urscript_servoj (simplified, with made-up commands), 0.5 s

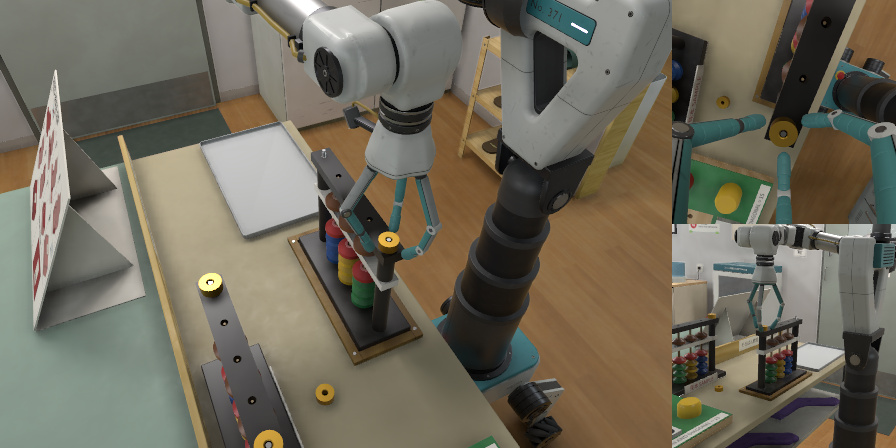R joints 100 17 -92 113 -82 88 106, 333 62 241, 0 0 -100, -98 18 0, 45, tips 0 -29 199, 25 14 199, -25 14 199. Torso joints 372. Base. Camera 607 465 765, -30 -63 -71, -91 42 0
servoj([1.7455, 0.2984, -1.6051, 1.9802, -1.4377, 1.5293, 1.8564])
rq_move(190)
set_thumb([0.000, -0.029, 0.199])
set_index([0.025, 0.014, 0.199])
set_middle([-0.025, 0.014, 0.199])
set_torso([0.372])
set_base([0.000, 0.000, 0.0000])

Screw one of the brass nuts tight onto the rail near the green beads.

servoj([1.7105, 0.3029, -1.5720, 1.9814, -1.4603, 1.5639, 1.1359])
rq_move(188)
set_middle([-0.025, 0.015, 0.199])
set_base([0.000, 0.000, -0.0002])
